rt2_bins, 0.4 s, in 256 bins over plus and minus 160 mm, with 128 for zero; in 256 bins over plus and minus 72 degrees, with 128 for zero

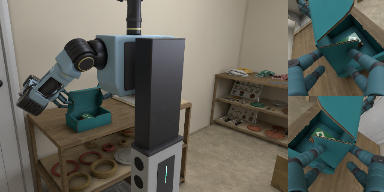R 512 -116 164, 4 80 -59, 84 29 45, 42, tips 18 -29 131, 19 30 131, -19 29 131, -19 -29 131. L 517 108 164, 0 -80 -59, -83 33 -45, 43, tips 19 29 131, 19 -30 131, -19 -29 131, -19 29 131. Base. Camera -670 616 565, 70 -66 -28, -68 -73 2

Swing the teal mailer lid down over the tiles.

0 110 128 111 127 97 128 162 129 128 128 128 127 128 128 128 128 128 128 128 110 129 111 127 97 128 160 128 128 128 128 128 129 128 128 128 128 128 128 128 128 128
